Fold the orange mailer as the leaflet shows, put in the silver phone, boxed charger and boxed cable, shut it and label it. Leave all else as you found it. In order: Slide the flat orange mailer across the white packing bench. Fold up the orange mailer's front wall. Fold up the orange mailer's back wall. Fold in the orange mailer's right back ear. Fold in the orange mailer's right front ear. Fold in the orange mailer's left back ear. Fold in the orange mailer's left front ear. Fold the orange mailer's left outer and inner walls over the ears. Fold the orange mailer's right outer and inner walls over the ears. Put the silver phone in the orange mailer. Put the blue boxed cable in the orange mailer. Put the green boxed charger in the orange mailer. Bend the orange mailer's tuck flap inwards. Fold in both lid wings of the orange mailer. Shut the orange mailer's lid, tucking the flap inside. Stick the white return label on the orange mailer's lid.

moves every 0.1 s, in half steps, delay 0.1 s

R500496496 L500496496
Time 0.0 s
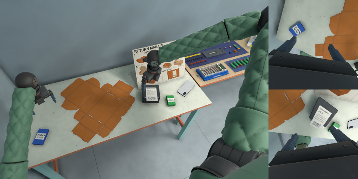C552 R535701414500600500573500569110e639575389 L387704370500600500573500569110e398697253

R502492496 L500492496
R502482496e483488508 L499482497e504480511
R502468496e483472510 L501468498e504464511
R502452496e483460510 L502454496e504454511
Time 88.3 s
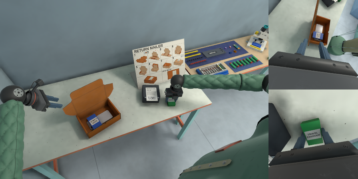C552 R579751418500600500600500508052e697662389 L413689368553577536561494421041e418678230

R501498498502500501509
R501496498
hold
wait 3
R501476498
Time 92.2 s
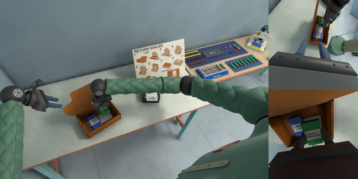C552 R464728384500600500579499561052e590679397 L413689367553576536561495421041e418678229

L504496499
hold
R504498501
hold
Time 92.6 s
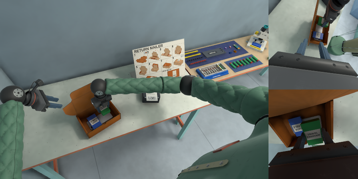C552 R464728384500600500579499561052e590679397 L413689367553576536561494421041e418678229

hold
R502530499
R502566499499500502500
R505584497
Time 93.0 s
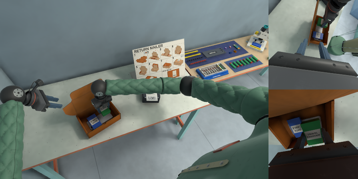C552 R464733384500600500579500561052e590680396 L413689367553576536561495421041e418678229

R504576499
R502556499
R502530499
R502508501
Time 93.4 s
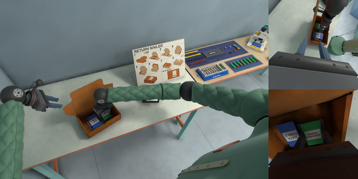C552 R465748384500600500579500561052e591686391 L413689367553576536561494421041e418678229

R502500499
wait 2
R502496499500500500510
R502496499500500500509
hold
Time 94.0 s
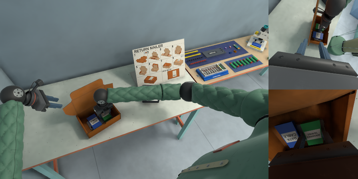C552 R465748384500600500579500561058e591686391 L413689367553576536561494421041e418678229

hold
R502490501
R502454501e488482513
R502416501499498502497e489470524
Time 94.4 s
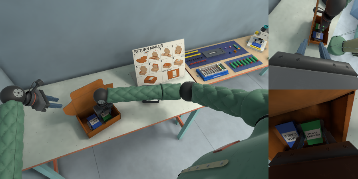C552 R465747384500600500579500561061e591686391 L413689367553576536561494421041e418678229

R503406503501492504500
R508424502500486506497
R511436507501476511500
R512446508500470515497
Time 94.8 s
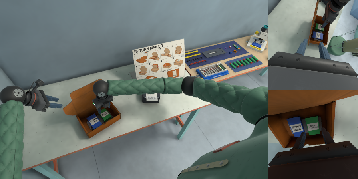C552 R465729385496600500574503567055e593680397 L413689367553576536561494421041e418678229

R513454512500468516500
R513456512499466518497
R515458514501468519500
R517456515502466517497
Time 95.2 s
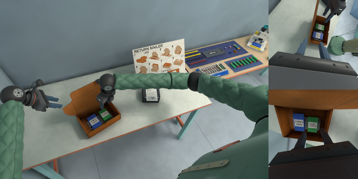C552 R468720387483599498555511583049e601676402 L413689367553576536561494421041e418678229

R516456517502466517500
R516458517500468516497e532478521
R516460517500468516500e532478519
R516460519501468519497e531480517
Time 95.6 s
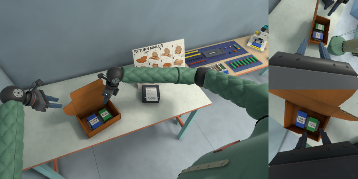C552 R471711391472596494531515594043e610672407 L413689367553576536561494421041e418678229

R517460523501468519500
R517462523500468516500
R518462526500466516500
R516464527502466517500
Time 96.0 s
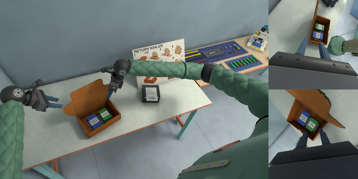C552 R474703396462592486505517598040e619667411 L413689367553576536561494421041e418678229

R515468529501468519500
R514468531501468519500
R512470534500468516500
R509472536500468516500
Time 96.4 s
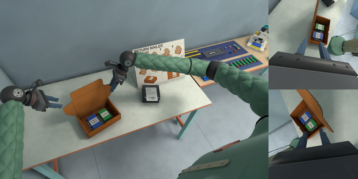C552 R476696403455586477479515597040e626664413 L413689367553576536561494421041e418678229

R509474538502466517500
R509476538502468517500
R506476539502468517500
R506476539502468517500
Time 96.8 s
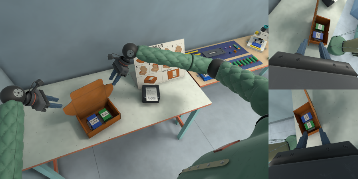C552 R477692411452581466454511588040e629662414 L413689367553576536561494421041e418678229

R505482528500474515500
R505488520499482510500
R504492509
R502494501501498502500
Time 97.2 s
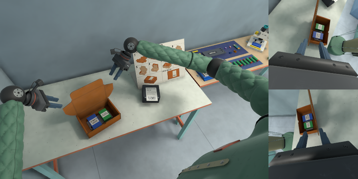C552 R478689417451576457439506579040e628662414 L413689367553576536561494421041e418678229

R502496499
R504498499500500500500
hold
hold
hold
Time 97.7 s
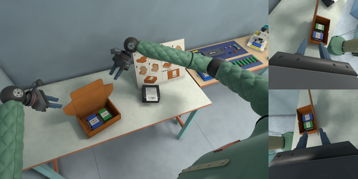C552 R478689417451576457439505579040e628662414 L413689367553576536561494421041e418678229

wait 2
R469496516502500501460 L514518516503502503493
R436496530506500502500 L526544534505502503500
R423496508e411492501 L535560538
R427498478e421496495 L538560535
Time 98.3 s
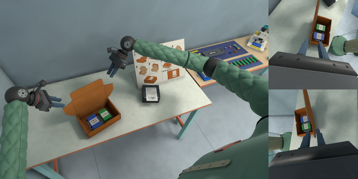C552 R471688420451577459439503579011e620661414 L416694371553576537561497421034e420680231

R430494454e424502490 L546556531
R435494443e428506485 L545552527
R434496439501500502500e426508482 L538542521
R433496441e424504482 L525528515
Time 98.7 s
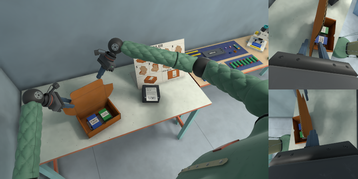C552 R455689412451577459439503579000e606661413 L424707378553576537561497421034e425686236

R430496438 L512512508
R431496440 L506502502
R433498441
R438498444
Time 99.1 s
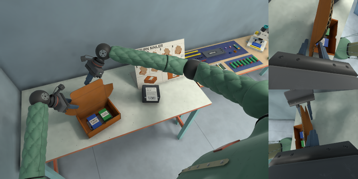C552 R439688399450577459439502579000e592661409 L427711380553576537561497421034e427688237

R462496463
hold
hold
L504496501501500502466
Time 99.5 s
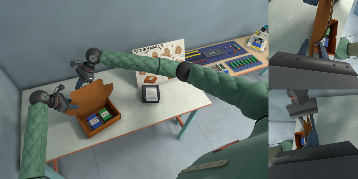C552 R430688392450577460439502579000e584662406 L427711380553576537561497421034e427688238

hold
L501496498500500500500
hold
hold
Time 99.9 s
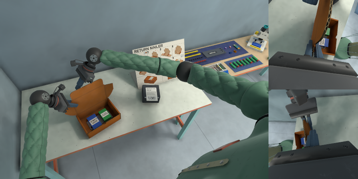C552 R430688392450577459439502579000e583662406 L427711380552577538561498421003e427688237

hold
R507496496
R518494478
R533496461
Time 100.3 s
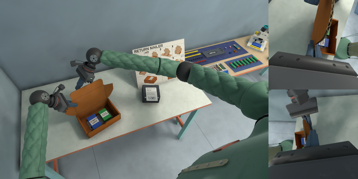C552 R432688390450577460439502579000e585663406 L427711380552577538561498421003e427688237

R540502453
R538512452e521516497
R534528457
R528544466
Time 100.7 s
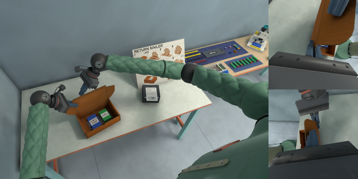C552 R438690382449577460439501580000e590665407 L428711380552577538560499420004e427688237

R520556479
R513552489
R516514494
R521474499
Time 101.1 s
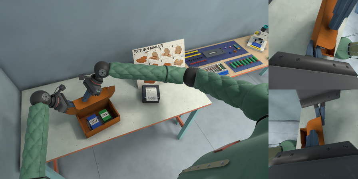C552 R441699378449576460439501579000e595671405 L427711380552577538560499420004e427688237

R521444520
R525436540501500498540 L500496500500498500531
R541454557 L502496499500498500500
R559480566
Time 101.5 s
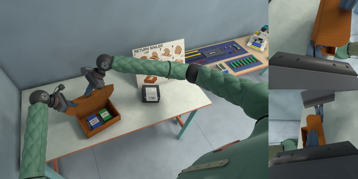C552 R445689384450577460439502579003e597667408 L427711380553576537560498420004e427688238

R570492573e553488518
R568496572e552488516 L499496496
R565496573e546490512 L475500479
R565496573e547490511 L447504459
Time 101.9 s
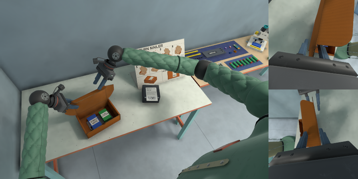C552 R459688399450577460439502579040e610664412 L426711380552576538561498420034e427688237

R565496567e544490508 L435504447
R565498567e542492507 L439504448
R560510562e536496504 L465502468
R552530551
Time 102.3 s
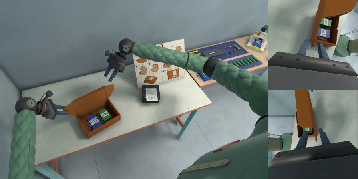C552 R472688414450577460439502579040e623661414 L413713369552576538561498421034e424685229

R539556533
R527578522 L502498501
R514570508
R510546503500500500500
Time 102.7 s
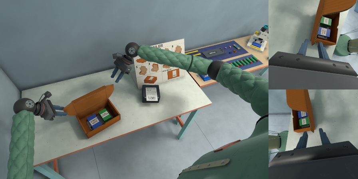C552 R479702421450577460439502579040e630664413 L413713369552576538561498421034e423685229

R506522500 L502496499
hold
hold
hold
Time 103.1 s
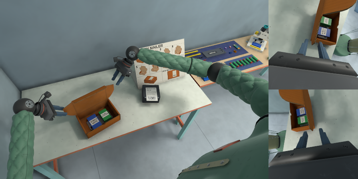C552 R480706421450577459439502579040e630667411 L412713369552576538561498421034e423685228

hold
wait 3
R502494499
hold
hold
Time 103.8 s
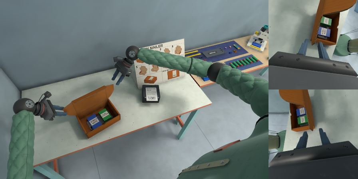C552 R480706421450577460439502579040e630667411 L413713369552576538561498421034e423685229

hold
R495514488501502502500 L508506502503502503500
R486532475503502503500 L515516506505502505500
R480540468503502503500 L515516504505502505500
R483536473503504503500 L510508503503502503500
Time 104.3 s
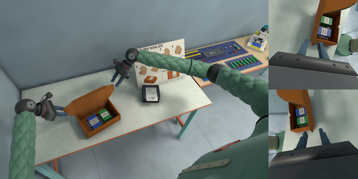C552 R478710418449577461440500580040e629670409 L414716370551577539560501420034e425686228

R487530478 L506502502
R492518485503502503500e483508495
R496506491
R501500496
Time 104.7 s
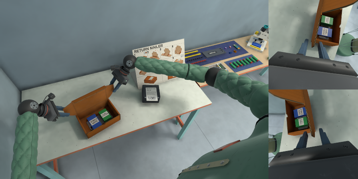C552 R475716414447577463441498581040e628672408 L415716371551577539559502419034e425686228

hold
R502498501500500500460 L502498499500500500466
hold
R502496499
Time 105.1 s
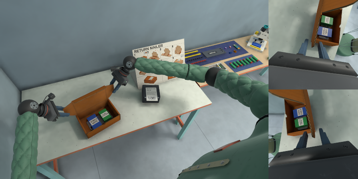C552 R474717414447577464441498581037e628672408 L415717370551577539559502419034e425686228

hold
hold
hold
R504496499500502500500 L505496497500498500500
R506496493499516502500 L508496494502484501500
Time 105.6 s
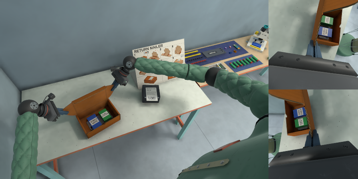C552 R474717414447577464441498581002e628672408 L415717371551577539559502419002e425687228

R508498488501530502500 L513496491502470501500
R510498484501536502500 L516496488504464501500
R509498484501536502500 L516496488504462501500
R509500484501538502500 L515498490502462501500
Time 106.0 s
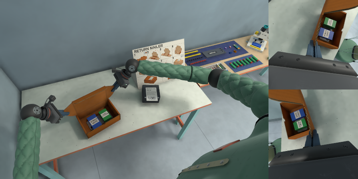C552 R475717412440576474457497590002e634674406 L416717369542576549573504431002e427689220

R506500485499538502500 L515500492502462499500
R504500485499538504500 L514500493502462499500
R502500484501538504500 L516500496504462501500
R502500484501536504500 L516498496504462501500e539532488
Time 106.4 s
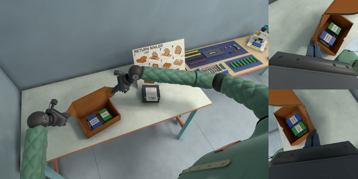C552 R477717409434575493484495599002e639679402 L419717367527575561589505455002e433693211

R503500482501538504500 L518498495504462499500e545538494
R503500482499538504500 L518500495504464499500
R500502484499536504500 L518500496504464499500
R498502485499536504500 L517500498504464499500
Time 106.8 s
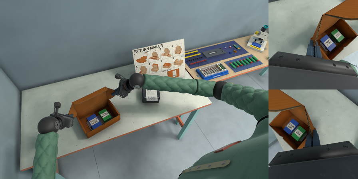C552 R477717405433573515516495599002e639691391 L422717365506573568599506485002e444701206

R498502485499536504500 L518500501504462499500
R498500485499536504500 L518500503505462497500
R496500484500536506500 L518498503505464497500
R496500484500538506500 L518498503504464499500
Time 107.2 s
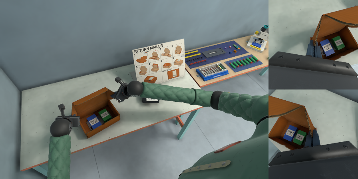C552 R476717403437571531539495592002e636698383 L425717365490571569599505510002e454708207

R496500484498536506500 L518500503504462499500
R493500486498536506500 L517500505505462497500e584546541
R493500488498536506500 L517500507505464497500e585544548
R492500490498536506500 L515498506506464500500
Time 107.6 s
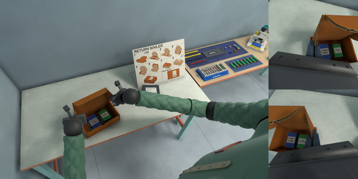C552 R475718400447569549566497575002e625710368 L428718366469569565591503541002e475720214

R490502489498536506500 L515500506506464500500
R490500489498536506500e444522454 L515498506505464497500
R493502488500536506500e449518457 L515500506507464498500
R501506488510522511500 L515506500515478506500
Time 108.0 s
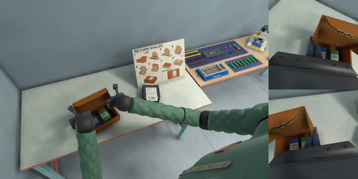C552 R473718398458567561582500557002e617715360 L431718367455568558579500561002e488726221

R510512486519506515500 L513510491521494514500
R514514485524500519500 L514514487526500519500
R512516485526500519500 L512514485526500519500
R512518487524502519500 L512516487524500519500
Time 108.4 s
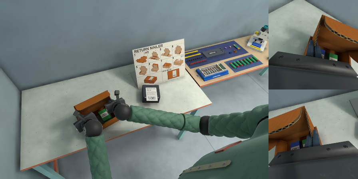C552 R474720395457554572587503549002e620718353 L433720366444555563573496568002e501728217

R511520489526500519500e530508481 L509518490526500519500
R509522490526500519500e527508484 L508518492526498519500
R508522492526500519500e521508483 L509518490526498519500
R509522490524502519500e518508480 L509518490524498519500
